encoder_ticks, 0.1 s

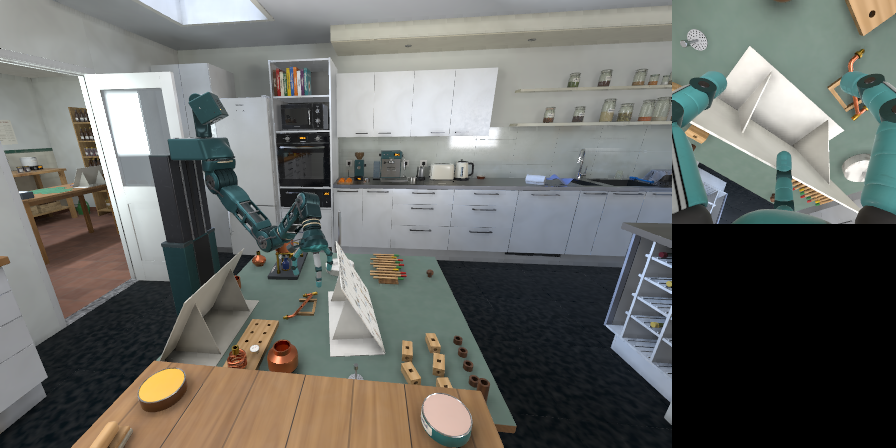R joints 25 47 91 -25 -104 -154, 542 -260 284, 1 0 -100, -43 90 0, 115, tips 0 -66 153, 57 33 153, -57 33 153. Torso joints 675. Base. Camera 773 -1106 744, -17 94 -31, 98 18 -1
2327,2582,3089,1763,862,301,115,0,-66,153,57,33,153,-57,33,153,675,0,0,2048

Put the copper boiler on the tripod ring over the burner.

2380,2550,3062,1739,899,358,116,0,-66,152,57,33,153,-57,33,153,675,0,0,2048
